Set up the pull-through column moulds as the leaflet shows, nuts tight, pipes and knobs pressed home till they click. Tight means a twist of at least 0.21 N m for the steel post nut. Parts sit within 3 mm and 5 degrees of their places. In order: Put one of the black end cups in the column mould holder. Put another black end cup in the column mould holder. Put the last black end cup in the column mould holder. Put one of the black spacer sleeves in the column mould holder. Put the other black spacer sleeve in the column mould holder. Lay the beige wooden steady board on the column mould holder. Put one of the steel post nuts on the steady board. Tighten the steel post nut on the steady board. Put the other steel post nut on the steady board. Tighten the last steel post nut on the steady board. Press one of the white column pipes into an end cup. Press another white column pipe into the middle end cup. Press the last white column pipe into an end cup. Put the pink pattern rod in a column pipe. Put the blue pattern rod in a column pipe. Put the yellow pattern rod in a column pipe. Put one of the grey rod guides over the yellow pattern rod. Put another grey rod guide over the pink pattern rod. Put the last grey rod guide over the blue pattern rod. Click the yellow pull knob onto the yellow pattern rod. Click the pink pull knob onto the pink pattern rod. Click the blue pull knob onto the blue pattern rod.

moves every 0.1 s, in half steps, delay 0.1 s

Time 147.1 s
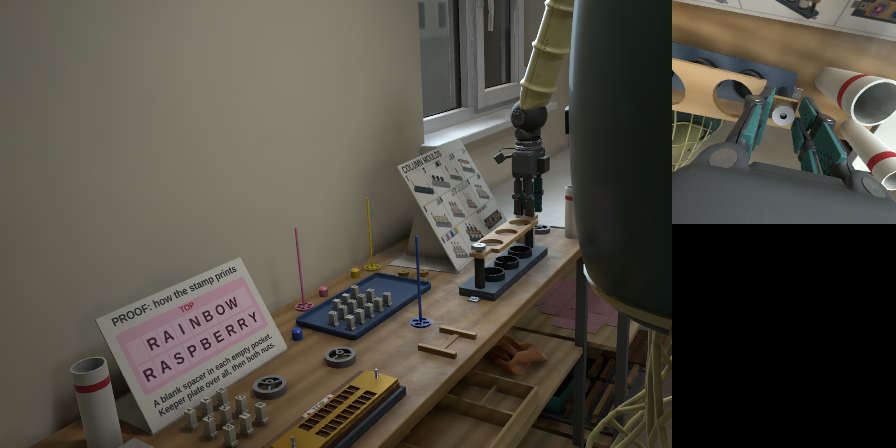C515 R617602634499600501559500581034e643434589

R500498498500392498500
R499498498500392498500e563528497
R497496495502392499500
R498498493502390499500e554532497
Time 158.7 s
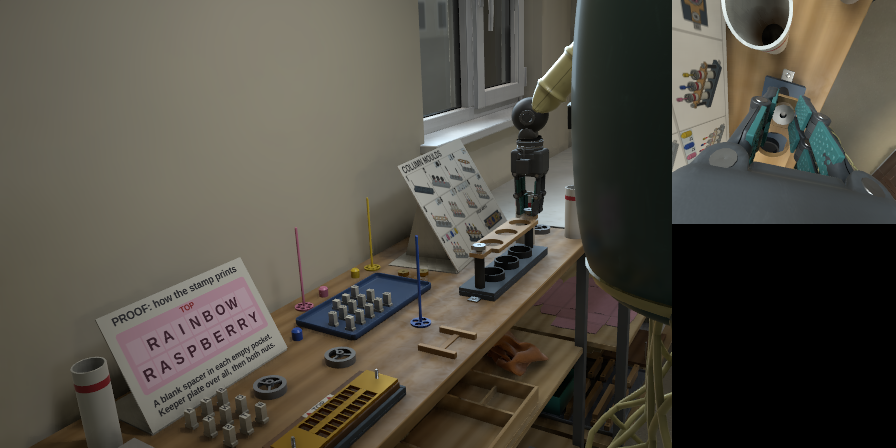C515 R618602633500600501572501430025e682451582

R494500499501604502500e488520514
R494500500501604504500e488520514
R494500500501604504500
R493500502501606502500e488520514
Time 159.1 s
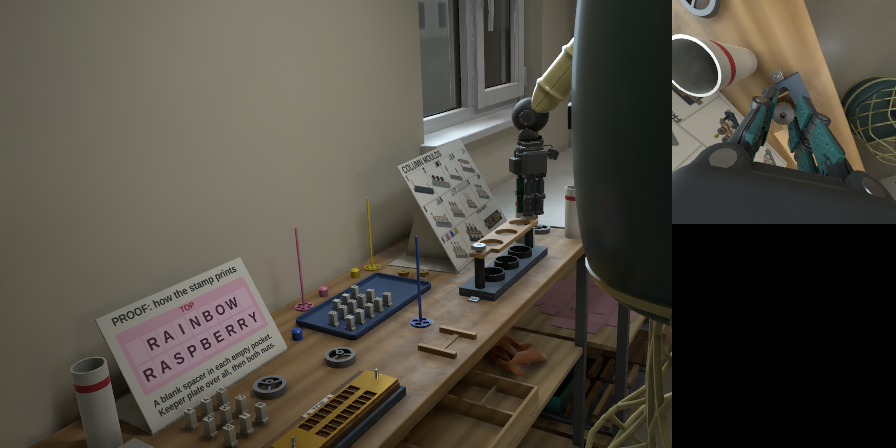C515 R618602633500600500502500400025e679449583

R493500502501606502500
R493500502501606504500e486516513
R495500505503606505500
R495500505501604502500e484514513
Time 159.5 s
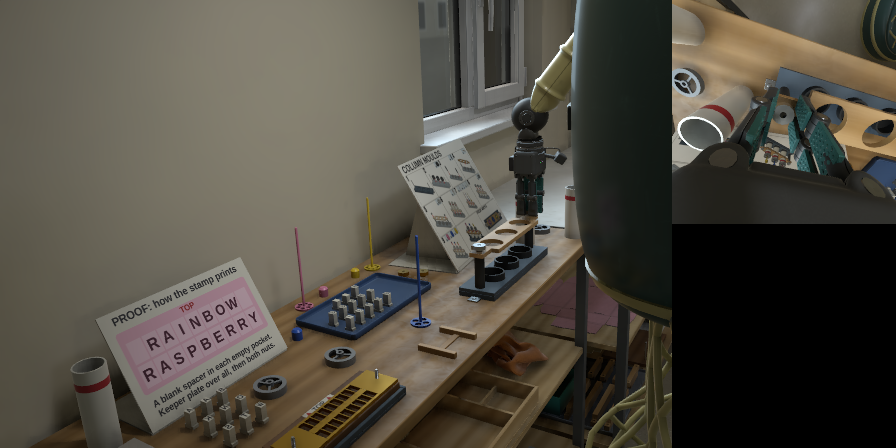C515 R617602633500600500438500421025e675447584

R495500505501606502500
R495500505501606502500e483512512
R497500505501606502500e478508513
R497500505501606502500e479504511
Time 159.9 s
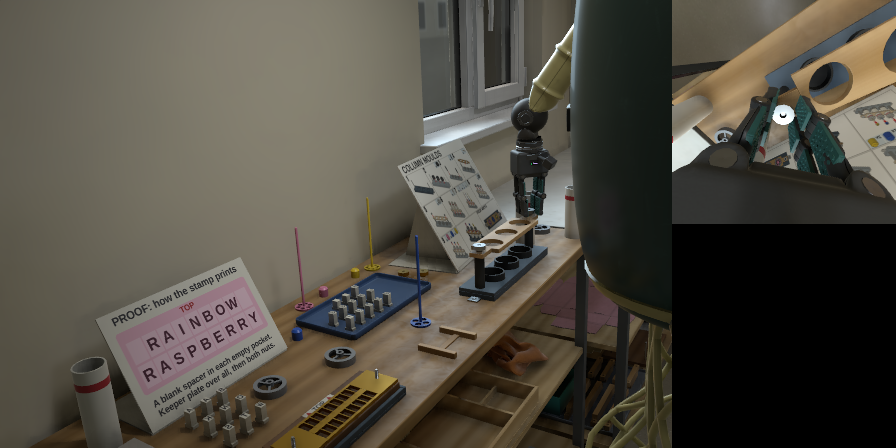C515 R617602633500600500400500498025e670445585

R497500505501608502500e477504511
R499500504501610502500e475500510
R499500504501612502500e468498511
R499500504501610502500
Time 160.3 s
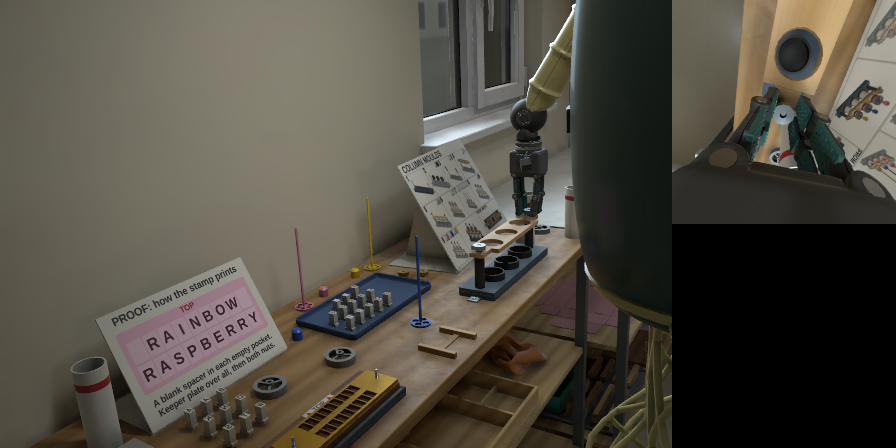C515 R617602633500600500429500571025e663442586

R500500502501610502500e458492510
R500500502501608502500
R500500500502610500500e446492511
R498500500500602500500e446492509
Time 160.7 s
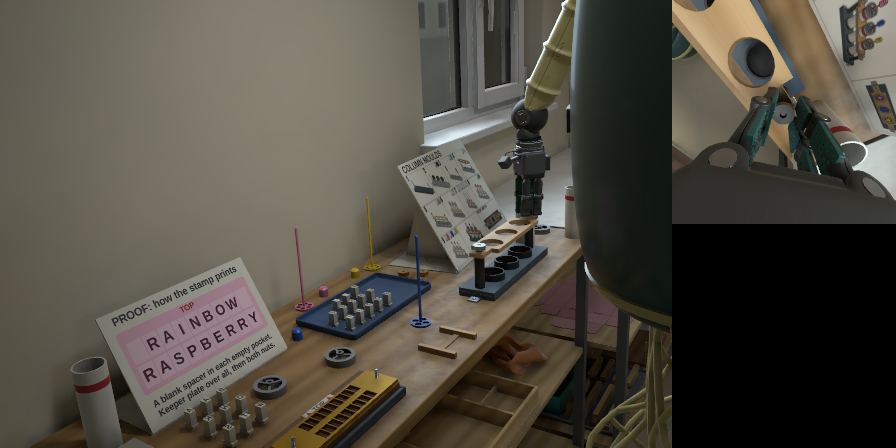C515 R617602633499600500503500600025e654437588

R499500498500586500500
R499500498500572500500
R499500498500560502500e459502508
R499500498500534500500
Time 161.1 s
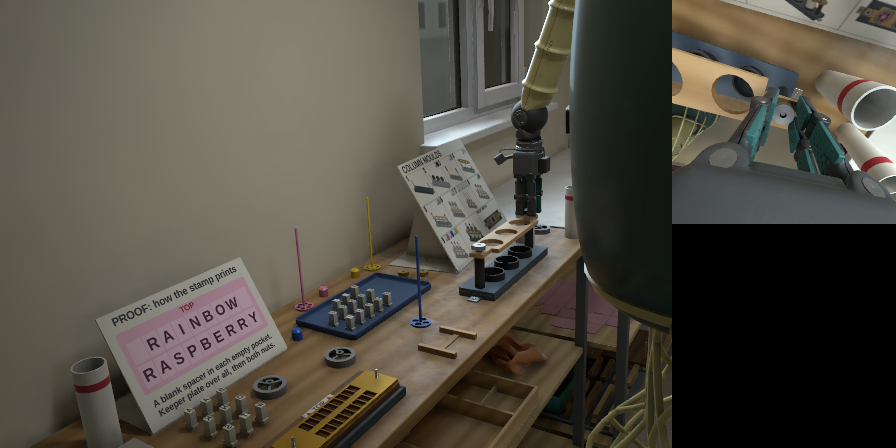C515 R617602634500600501565499576025e643434588

hold
R497500497500500500500
hold
hold
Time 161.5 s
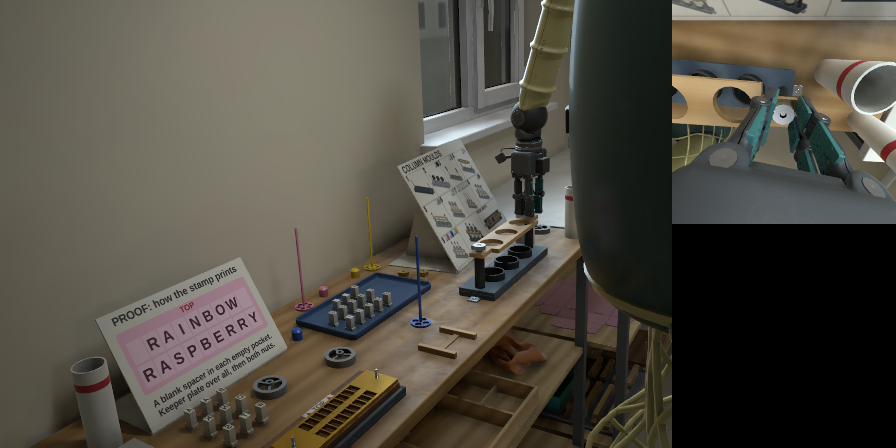C515 R617602634500600501576499565025e637433589

R497500497500500500510
R497500497500500500509
hold
hold
